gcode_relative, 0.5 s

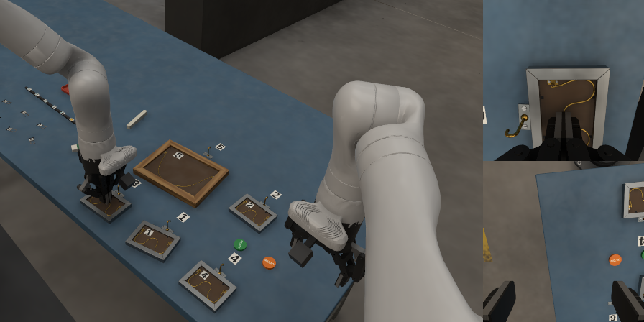R 456 -295 210, 0 0 -100, 0 100 0, 85. L 354 208 33, 0 0 -100, -99 -15 0, 0. Camera 22 -445 807, 58 46 -67, 69 -72 11

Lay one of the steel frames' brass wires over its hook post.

T2 G91 G1 X8.6 Y0.7 Z24.0 A0.0 B0.0 C0.0 S0.4
